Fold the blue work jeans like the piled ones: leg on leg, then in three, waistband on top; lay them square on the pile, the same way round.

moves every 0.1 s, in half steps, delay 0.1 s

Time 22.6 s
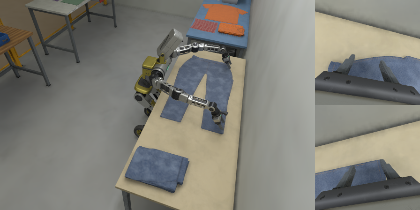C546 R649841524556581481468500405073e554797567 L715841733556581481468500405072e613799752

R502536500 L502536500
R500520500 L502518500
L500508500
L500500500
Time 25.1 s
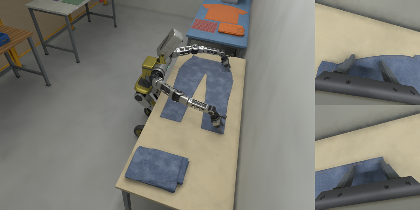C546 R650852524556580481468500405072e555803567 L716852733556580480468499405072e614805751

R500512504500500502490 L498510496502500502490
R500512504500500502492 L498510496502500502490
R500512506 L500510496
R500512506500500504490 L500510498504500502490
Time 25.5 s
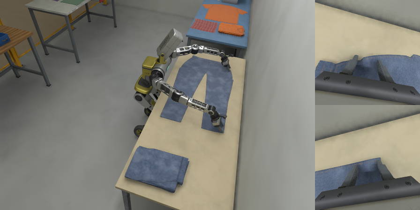C546 R651852525557580480468500405055e555802567 L715852731556580480468499405055e613805752

R503512508500500504490 L498512496504500500490
R502512506500500502493 L498512496502500500493
R503512508 L498512494
R500512506500500502492 L500512496502500502491
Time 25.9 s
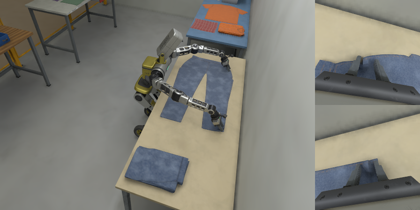C546 R651852526556580480468500405038e555802567 L715852730557580480468499405038e613804753

R501512508 L500512494
R500512506502500504490 L500512496504500502492
R503514508502500504490 L498512494
R503514508500500502493 L498510494502500502491
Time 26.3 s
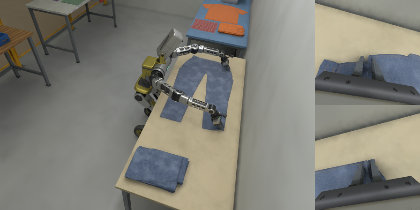C546 R651852528556580481468500405021e555802567 L715852729557580480468500405022e613804753

R503514508 L497512492
R500514506500500502494 L500512494502500502494
R503512508 L499512492
R500514506502500504495 L500512494502500502495
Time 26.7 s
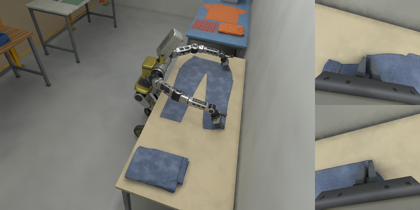C546 R652852529557580480468499405008e554801566 L714852728557580481468500405011e613803753

R503514508 L497512492502500502495
R501514508 L498512494500500502495
R500512506500500502500 L500512494500502504495
hold
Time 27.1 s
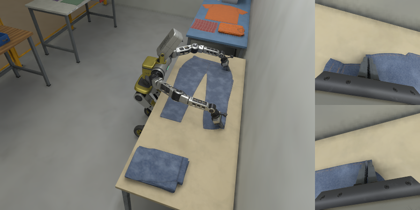C546 R652852530556580480467500405005e555801567 L714852727557580481468500405004e613803753

L500512496502500502500
L500512498
L500512498500500502490
hold
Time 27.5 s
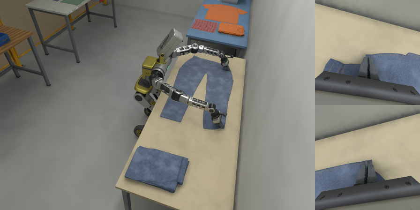C546 R652852530556580480467499405005e554801566 L714852727557580481468500405004e613803753

hold
R496500502 L496500498
R492486505 L490488501
R486466505500500500500 L482468503500502500500
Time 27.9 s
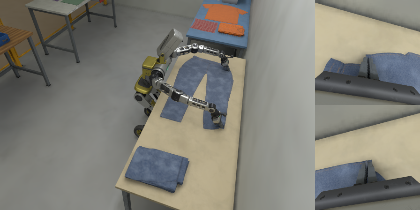C546 R652851530556581481468499405005e554800566 L713852727556581481468500405003e613803753

R480448506500500498500 L479450508500502498500
R477442508 L475446508500500498500
R477446508500500498500 L475448508500500498500
R475448508 L473450510500500498500
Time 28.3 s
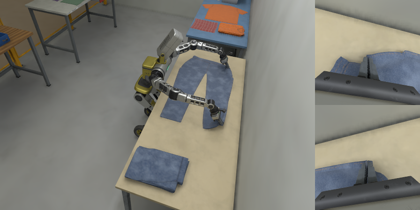C546 R648841532557580480468500405005e548794563 L709842728557580481467500405003e609797760

R473448508500500496500 L471450510500500496500
R471448508 L469452511498500496500
R469448509500500496500 L469452513498500496500
R467450511500500496500 L469452513
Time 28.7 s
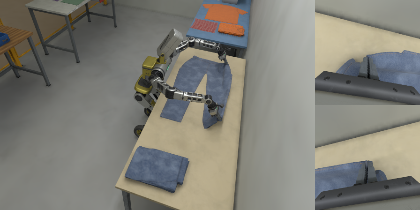C546 R642829534559578480468500405005e540788560 L702831730559578480467500405003e604793768

R465452509498500496500 L467452513500500496500
R465452511498500496500 L465454513500500496500
R463452511 L465458513500500496500
R463454511500500496500e459482493 L465460513498500496500
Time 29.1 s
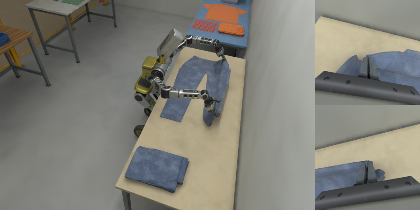C546 R634819537561576479468500405005e530784557 L695821733561576479467500405003e598790775

R463456511500500496500 L465462513498500496500
R461458513498500496500 L463464513500500496500
R459460513498500496500 L463466513500500496500
R457460512498500496500 L461468515500500496500
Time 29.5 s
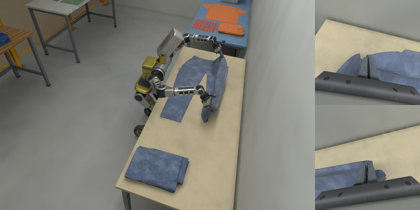C546 R626810539564574478468500405005e521782556 L687813735563574478467500406003e592790782

R457460512500500496500 L461468515500500496500
R465468511500502496500 L469476511498500496500
R475478508 L479484508
R488488503 L490492505
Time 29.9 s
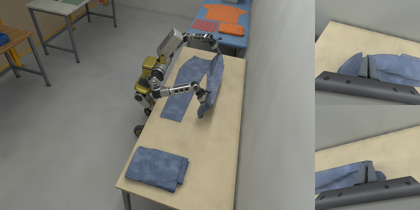C546 R618802542566572478467501405005e513783554 L679808738566572477467500406003e587791787

L496496502
hold
R500500500
hold
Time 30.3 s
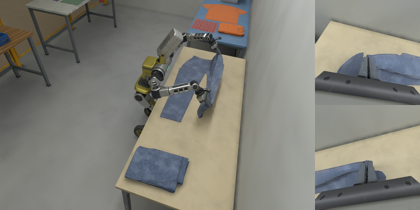C546 R617801542566572478467501405005e512783554 L679807738565572477467500406003e586792788

hold
hold
hold
hold
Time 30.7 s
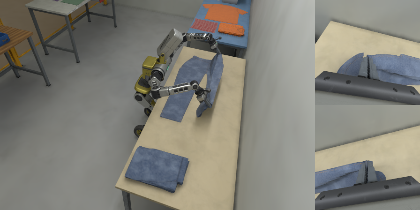C546 R617801542566572478467501405005e512783554 L679807738565572477467500406003e586792788

hold
hold
hold
hold
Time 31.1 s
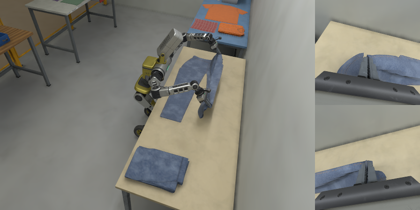C546 R617801542566572478467501405005e512783554 L679807738565572477467500406003e586792788

hold
hold
hold
hold
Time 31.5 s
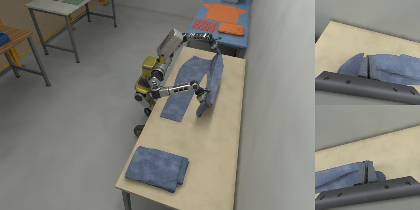C546 R617801542566572478467501405005e512783554 L679807738565572477467500406003e586792788

hold
hold
hold
hold
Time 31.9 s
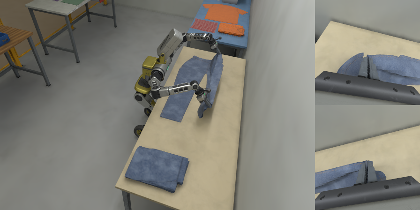C546 R617801542566572478467501405005e512783554 L679807738565572477467500406003e586792788

hold
B492500500
B479500500
B463500500
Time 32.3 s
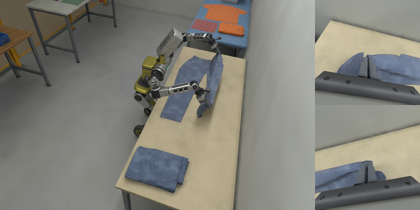C546 R615802543565572478467501405005e511783555 L677807739565572477467500406003e585792788

B451500500
B445500501
B445500501
B450500500
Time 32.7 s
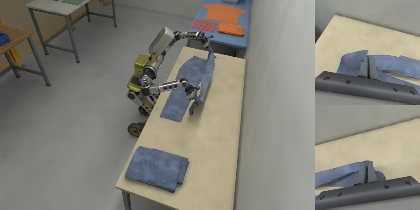C546 R595801550566572478467501405005e493783561 L656807746566572477467500405003e566792794

B461500500
B476500500
hold
hold
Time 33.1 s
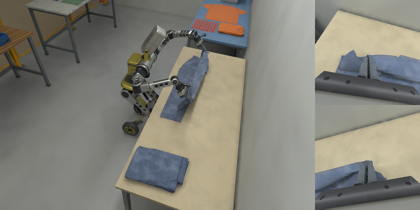C546 R581801555566572478467501405005e476783566 L642807750566572477467500406003e550792800

hold
hold
hold
hold
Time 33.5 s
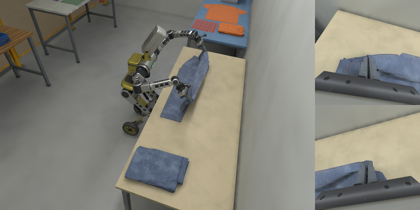C546 R582801554566572478467501405005e476783566 L643807750565572477467500406003e550792800

R500500500 L500500500
hold
hold
hold
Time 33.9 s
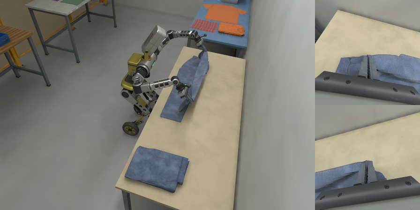C546 R582802554566572478467501405005e476783566 L643807750565572477467500405003e550792800

hold
hold
hold
hold
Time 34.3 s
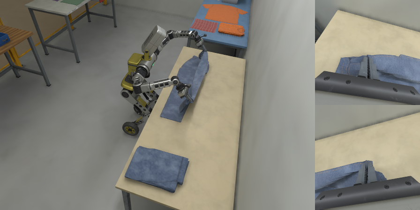C546 R582802554566572478467501405005e476783566 L643807750565572477467500406003e550792800

hold
hold
hold
hold
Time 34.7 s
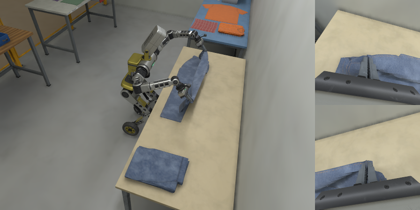C546 R582802554566572478467501405005e476783566 L643807750565572477467500406003e550792800

hold
hold
hold
hold
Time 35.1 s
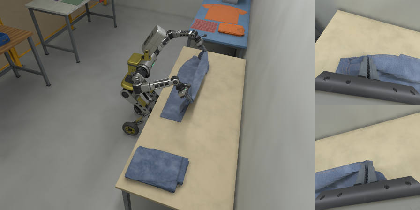C546 R582802554566572478467501405005e476783566 L643807750565572477467500406003e550792800

hold
hold
hold
hold
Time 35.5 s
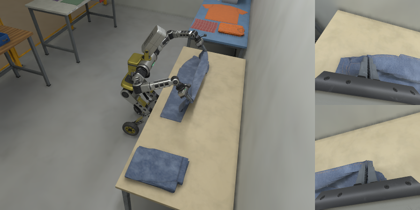C546 R582802554566572478467501405005e476783566 L643807750565572477467500406003e550792800

hold
hold
hold
hold
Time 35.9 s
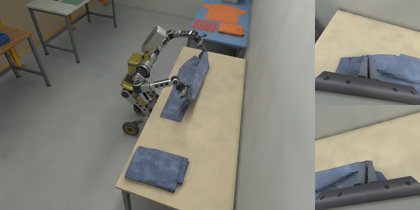C546 R582802554566572478467501405005e476783566 L643807750565572477467500406003e550792800

hold
hold
hold
hold
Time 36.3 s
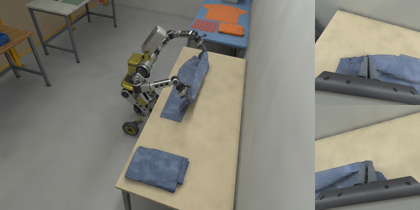C546 R582802554566572478467501405005e476783566 L643807750565572477467500406003e550792800

hold
hold
hold
hold
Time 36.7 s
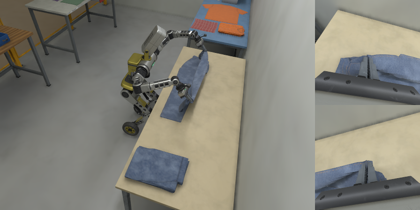C546 R582802554566572478467501405005e476783566 L643807750565572477467500406003e550792800

hold
hold
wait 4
Le506514500
Le510524499
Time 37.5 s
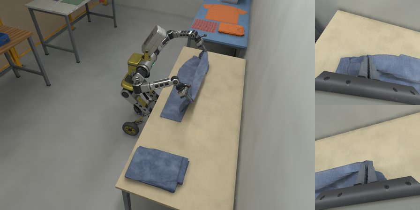C546 R582802554566572478467501405005e476783566 L643807750566572477467500406003e550792800

Le508522499
Le510522497
Le510522497
Le510524497
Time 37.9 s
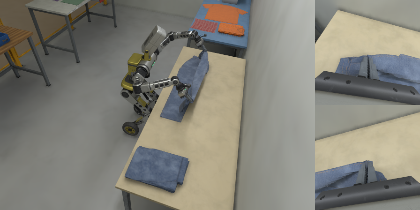C546 R582802554566572478467501405005e476783566 L643807750565572477467500406003e552797799

Le512524495
Le513526493
L500498500e511522493
Le511522493
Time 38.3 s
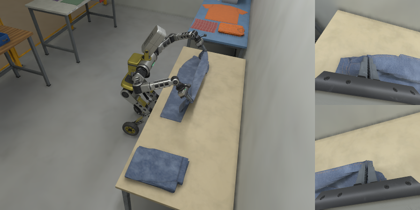C546 R582802554566572478467501405005e476783566 L643807750565572477467500406003e554802798

Le511526493
Le513526491
Le515526489
Re502504500 Le517530485
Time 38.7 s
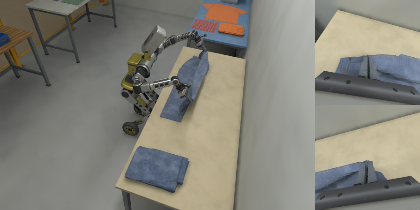C546 R582802554566572478467501405005e476783566 L643807750565572477467500406003e557807796

Le518530480
Le515530483
Le518530478
Le522534472
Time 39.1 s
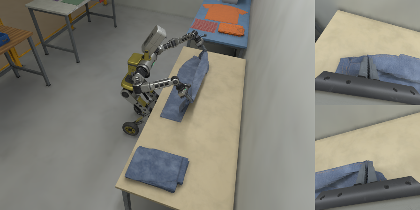C546 R582802554566572478467501405005e476783566 L643807750565572477467500406003e560813793

Le521538468
Le523534464
Le523532462
Le521528462
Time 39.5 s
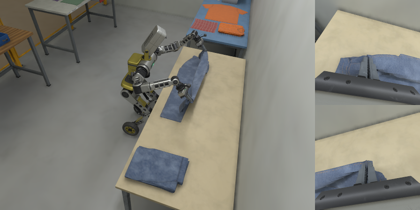C546 R582801554566572478467501405005e476783566 L643807750565572477467499406003e565821786

Re504512496
Re509526491
Re511530491
Re511528493
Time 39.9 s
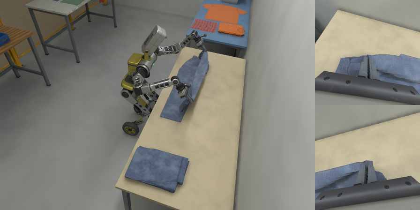C546 R582801554566572478468501405005e477786565 L643807750565572477467500405003e567825782

Re511528493
Re509530493
Re514528495
Re516526497
